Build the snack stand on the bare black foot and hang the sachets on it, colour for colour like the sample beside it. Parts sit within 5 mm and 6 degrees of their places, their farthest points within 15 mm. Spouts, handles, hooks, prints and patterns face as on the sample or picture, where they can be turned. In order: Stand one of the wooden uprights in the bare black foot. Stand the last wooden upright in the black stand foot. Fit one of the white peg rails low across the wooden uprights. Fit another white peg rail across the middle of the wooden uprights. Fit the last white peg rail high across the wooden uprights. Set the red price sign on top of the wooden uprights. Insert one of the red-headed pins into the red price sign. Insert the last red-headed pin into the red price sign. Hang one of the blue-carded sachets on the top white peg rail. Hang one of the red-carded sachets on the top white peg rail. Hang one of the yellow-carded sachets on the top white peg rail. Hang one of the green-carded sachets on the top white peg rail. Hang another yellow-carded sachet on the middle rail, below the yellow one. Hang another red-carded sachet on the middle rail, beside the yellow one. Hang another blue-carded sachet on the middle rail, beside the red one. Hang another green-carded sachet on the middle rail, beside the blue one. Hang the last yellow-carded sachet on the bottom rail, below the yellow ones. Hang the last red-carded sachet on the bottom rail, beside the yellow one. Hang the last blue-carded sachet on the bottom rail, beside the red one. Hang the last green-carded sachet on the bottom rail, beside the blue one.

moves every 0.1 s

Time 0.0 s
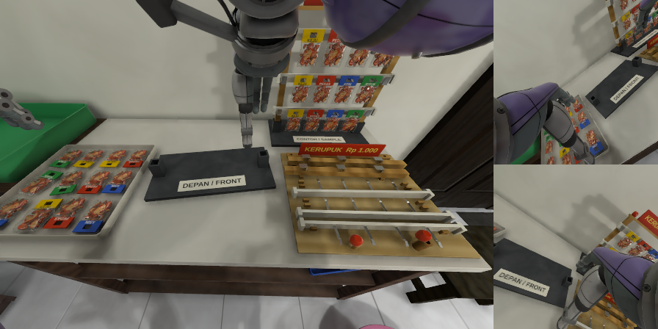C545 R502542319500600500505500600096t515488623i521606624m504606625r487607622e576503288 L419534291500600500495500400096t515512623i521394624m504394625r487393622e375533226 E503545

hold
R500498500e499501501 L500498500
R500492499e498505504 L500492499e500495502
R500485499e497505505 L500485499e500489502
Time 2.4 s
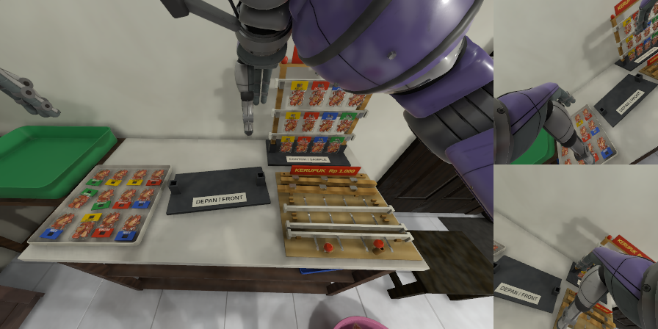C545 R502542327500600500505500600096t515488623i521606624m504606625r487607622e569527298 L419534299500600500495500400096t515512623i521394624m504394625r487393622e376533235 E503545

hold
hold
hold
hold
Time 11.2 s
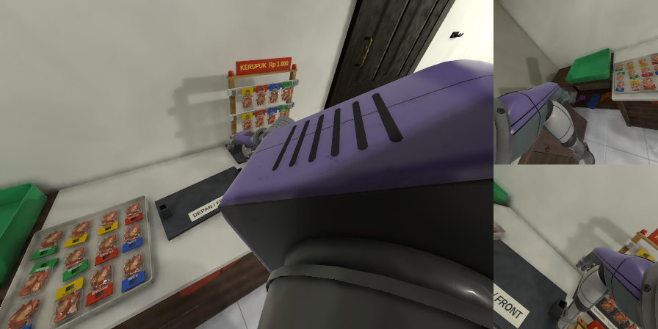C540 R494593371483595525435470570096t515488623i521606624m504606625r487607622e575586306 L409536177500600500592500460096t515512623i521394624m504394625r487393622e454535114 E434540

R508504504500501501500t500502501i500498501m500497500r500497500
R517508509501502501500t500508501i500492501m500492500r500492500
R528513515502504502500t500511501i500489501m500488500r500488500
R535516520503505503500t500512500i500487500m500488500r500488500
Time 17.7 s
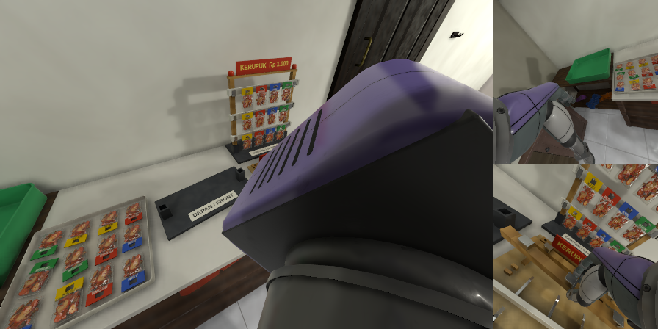C540 R553620402499600499449501586015t517532624i522562625m505561625r488558622e587564312 L409536177500600500592500460096t515512623i521394624m504394625r487393622e454535114 E434540

R466476488495514505500
R461482486496517506500
R459483484497518506500
R459484484500518507500
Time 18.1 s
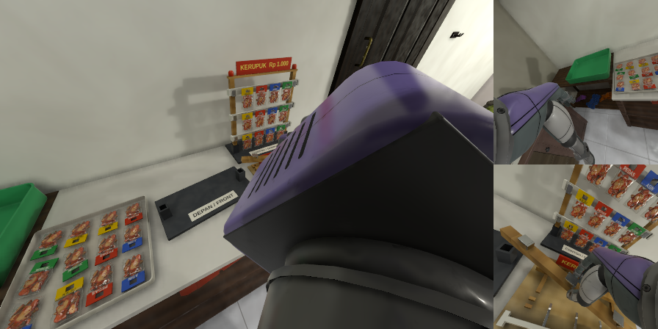C540 R537611395491599494469503595015t516532624i522562625m505561625r487558622e588563311 L409536177500600500592500460096t515512623i521394624m504394625r487393622e454535113 E434540

R458484484503518508500
R459484483505517509500
R460484483506516509500
R461485483508514509500
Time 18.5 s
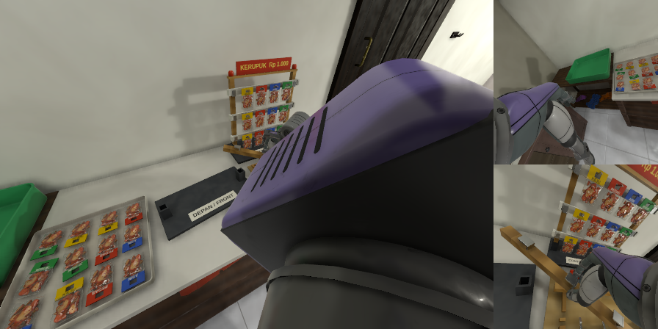C540 R519604388479598505494494600015t516532624i522562625m505561625r487558622e586569310 L409536177500600500592500460096t515512623i521394624m504394625r487393622e454535113 E434540

R461485483509513510500
R460485482509513511500
R461485483509512512500
R461485483510511512500
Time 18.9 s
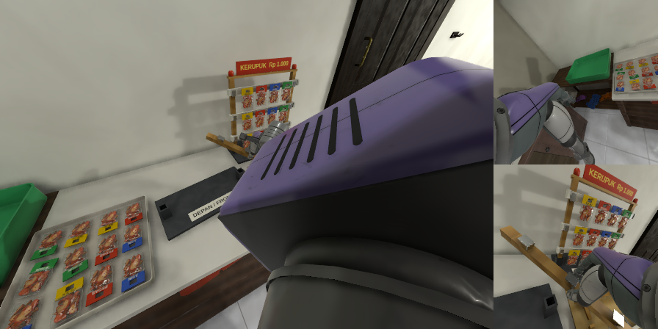C540 R502597381466591523515481597015t516532624i522562625m505561625r487558622e579578311 L409536177500600500592500460096t515512623i521394624m504394625r487393622e454535113 E434540

R462485482510510512500t499527489r501496498
R462485481510509513500
R462485481510509514500
R462485481510509514500r501494498
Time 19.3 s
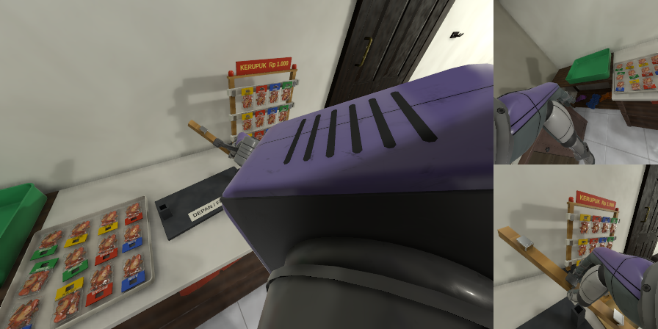C540 R485590374455579541534472590015t516532624i522562625m505561625r488559622e567588313 L409536177500600500592500460096t515512623i521394624m504394625r487393622e454535113 E434540

R463485480510508514500
R463485479510507514500e460521501
R463485478509507515500e458520498
R464486477509507515500e456519494
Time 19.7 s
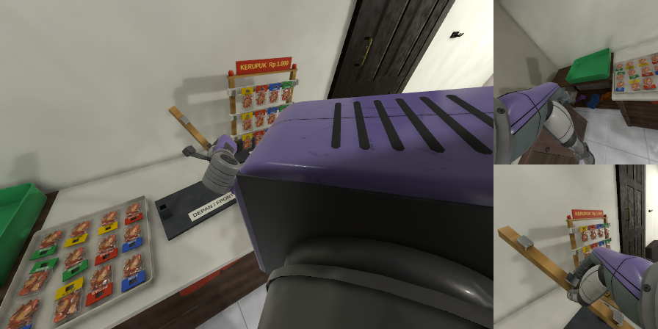C540 R469583365446561557550469581015t516532624i522562625m505561625r488558622e550597313 L409536177500600500592500460096t515512623i521394624m504394625r487393622e454535113 E434540

R464485476509506516500e455518489
R465485476509506516500e456516487
R464485475508506516500e455513485
R463486475508505516500e456510483
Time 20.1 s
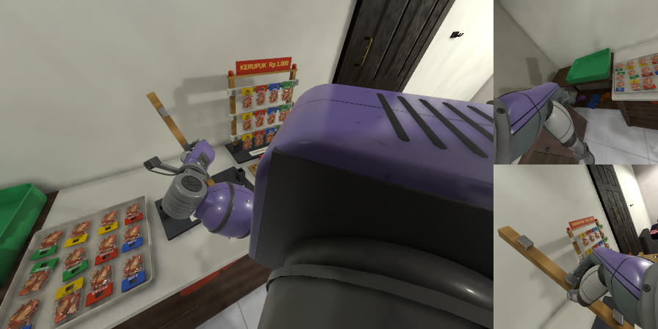C540 R454576355440540569565473571015t516532624i522562625m505561625r488558622e530604308 L409536177500600500592500460096t515512623i521394624m504394625r487393622e454535113 E434540

R463488475508505516500e458507481
R462491474508504517500e458505480
R461494473508504517500e460502480
R462498474508504516500e462500481
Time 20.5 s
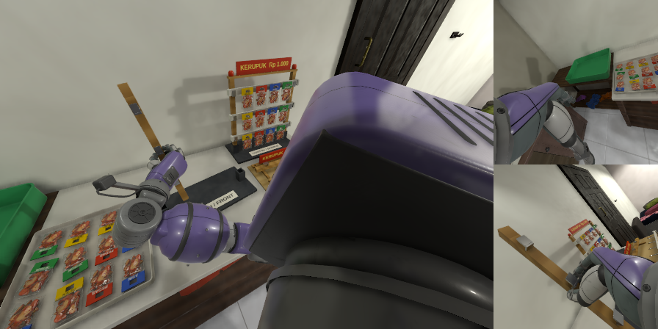C540 R437571344438516577575483564015t516532624i522562625m505561625r488558622e512606299 L409536177500600500592500460096t515512623i521394624m504394625r487393622e454535113 E434540

R465501476507503515500e467497482
R477508484505502510500
R489513492502501505500
R497511498
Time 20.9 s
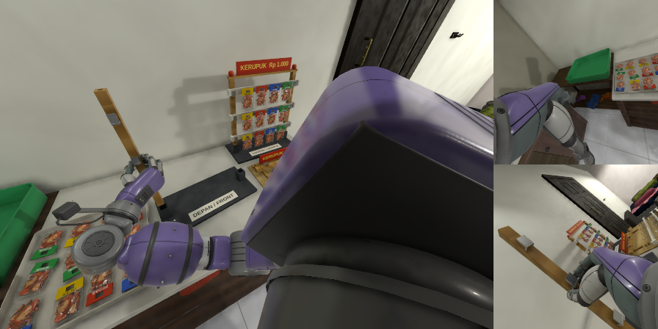C540 R427573337440500580580490560015t516532624i522562625m505561625r488558622e502605293 L409536177500600500592500460096t515512623i521394624m504394625r487393622e454535114 E434540

hold
hold
hold
Rt499526489
hold
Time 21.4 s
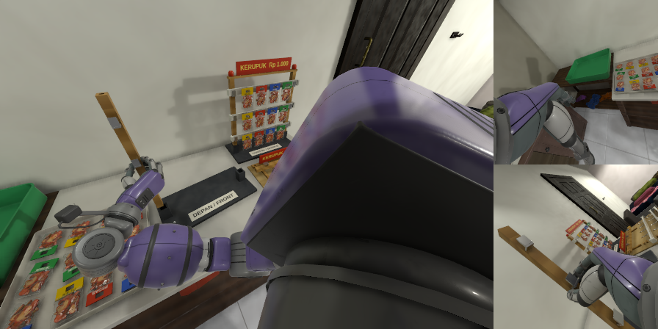C540 R427574337440500580580490560015t515532624i522562625m505561625r488558622e503606292 L409536177500600500592500460096t515512623i521394624m504394625r487393622e454535113 E434540

R500499501
hold
hold
hold
R501501500500496500500
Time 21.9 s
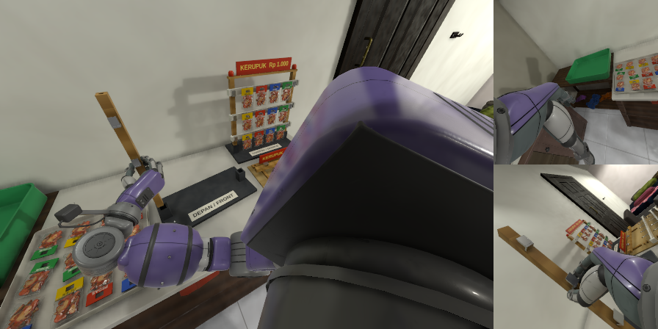C540 R427574337440500580579490560015t515532624i522562625m505561625r488558622e503606293 L409536177500600500592500460096t515512623i521394624m504394625r487393622e454535113 E434540

R502502500500493499500
R502502500501492499500
R501502500501494500500
R501501500500496500500
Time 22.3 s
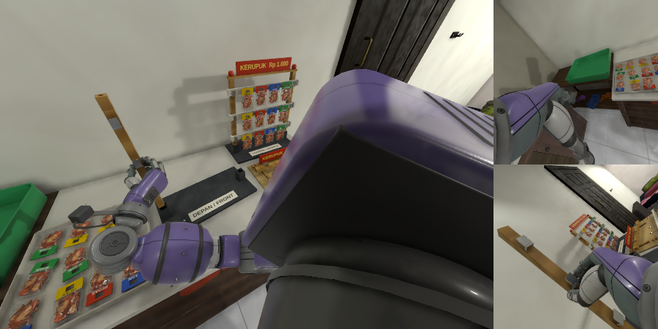C540 R427575337432500574573489567015t515532624i522562625m505561625r488558622e508607295 L409536177500600500592500460096t515512623i521394624m504394625r487393622e454535113 E434540

hold
hold
R500500500
R501502500
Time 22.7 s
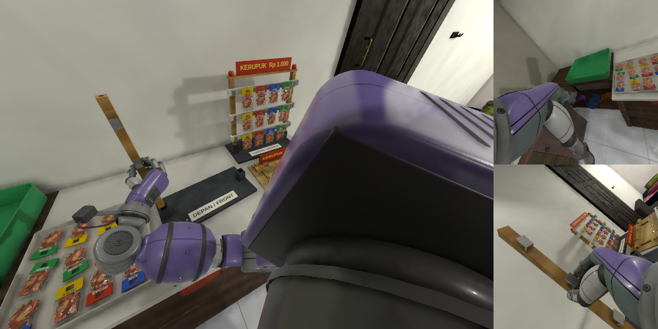C540 R427575337431501572572489569015t515532624i522562625m505561625r488558622e509607295 L409536177500600500592500460096t515512623i521394624m504394625r487393622e454535113 E434540

R501505500
R501506500
R501506500
R501504500
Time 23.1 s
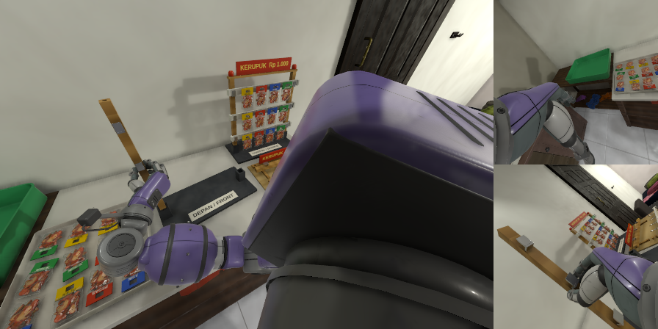C540 R428578337431501572572489569015t515532624i522562625m505561625r488558622e510607295 L409536177500600500592500460096t515512623i521394624m504394625r487393622e454535113 E434540

R500502500
hold
hold
R500505499
R499510499t499526490i498483493r501493497
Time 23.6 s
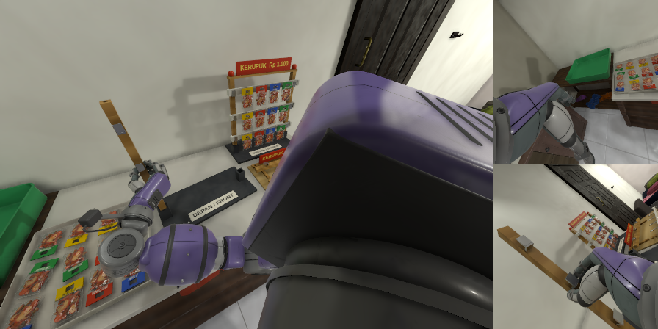C540 R428579337431501572572490569015t515532624i522562625m505561625r488559622e511607295 L409536177500600500592500460096t515512623i521394624m504394625r487393622e454535113 E434540

R499514500
R499517500
R499518500
R499517500e503501500
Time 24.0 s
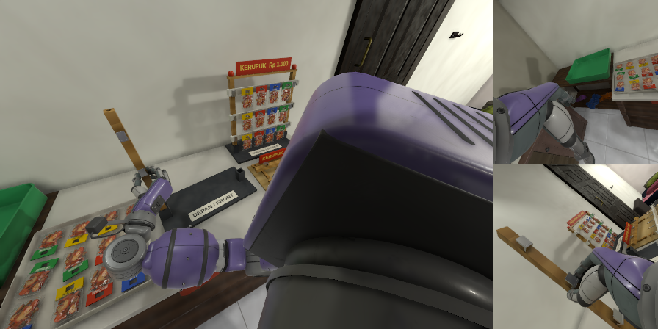C540 R427584337431500573572489568014t516532624i520561625m505561625r488558622e512608294 L409536177500600500592500460096t515512623i521394624m504394625r487393622e454535114 E434540

R499517500e503501501
R500516500
R500514500
R500511500
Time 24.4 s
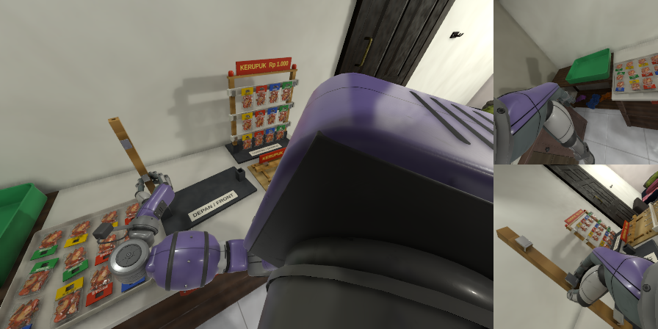C540 R427589337431500572572489568014t516532624i519561625m505561625r488558622e513608294 L409536177500600500592500460096t515512623i521394624m504394625r487393622e454535114 E434540

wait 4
R500503501t498526490i501484494r500494497
hold
R500503500t498520493i500488496m500495498r500495498
Rt499507498i499496499m500498499r501498500
R501503499t500499500i499500500m500501500r501501500
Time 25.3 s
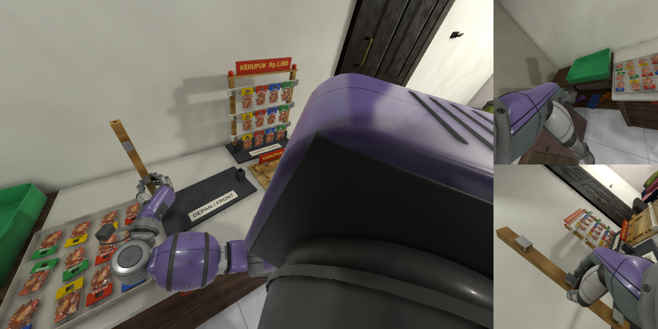C540 R427590337431500572572489569015t516531624i520562625m505561625r488559622e513608294 L409536177500600500592500460096t515512623i521394624m504394625r487393622e454535114 E434540

Ri499501500m500501500r500501500
R501502499t499499500i499502500m500502500r500502500
Rt499499500i499503500m500503500r500503500
R502500498t499495500i500506500m500506500r500507500
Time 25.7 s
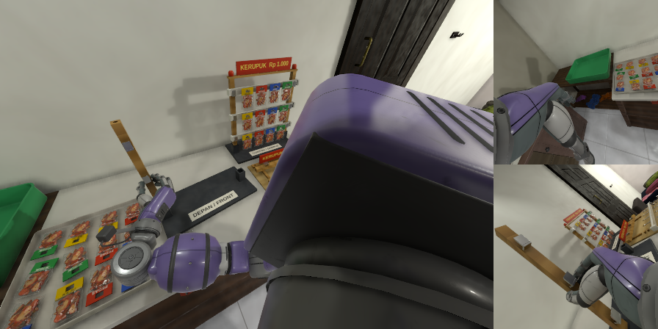C540 R428590336431501572572489569020t516529624i519564625m505563625r488561622e514608293 L409536177500600500592500460096t515512623i521394624m504394625r487393622e454535113 E434540

R506499494t499493500i501506500m500507500r500509500
R511499488t500495500r500508500
R516500482t500498500
R519500479r499502500
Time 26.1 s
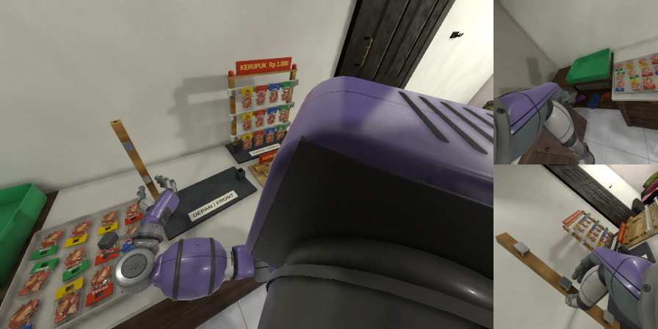C540 R432590332431501572572490569032t515523624i520570625m505570625r488570622e517609291 L409536177500600500592500460096t515512623i521394624m504394625r487393622e454535113 E434540

R517500481i501500500
R512500487e509501497
R506500494
hold
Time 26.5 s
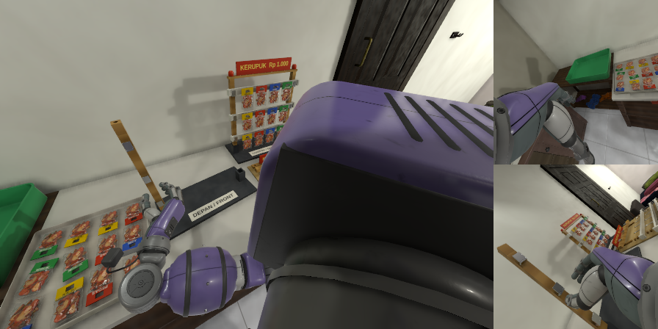C540 R438590326431501572572490569032t515523624i521570625m505570625r487571622e522610289 L409536177500600500592500460096t515512623i521394624m504394625r487393622e454535114 E434540

R500500500
hold
hold
B498496495
B496490487
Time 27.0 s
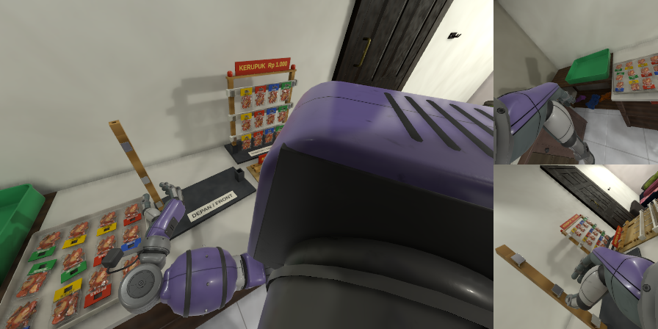C540 R438590326431501572572489569032t515523624i521570625m505570625r487571622e522610289 L409536177500600501592500460096t515512623i521394624m504394625r487393622e455535113 E434540

B493483478
B490477470
B488472464
B486468459
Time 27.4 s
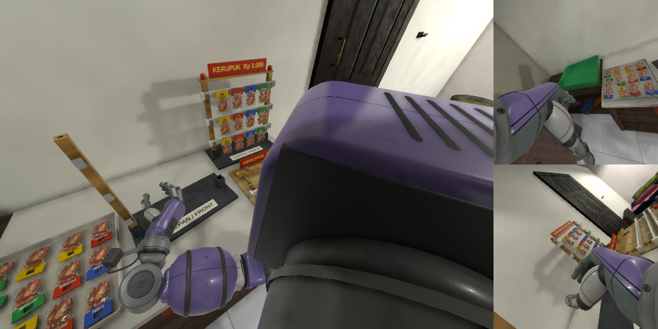C540 R438590326431501572572489569032t515523624i521570625m505570625r487571622e520610288 L409536177500600500592500460096t515512623i521394624m504394625r487393622e455535111 E434540

B486466457
B485466456
B486469458
R500500499 B487471461
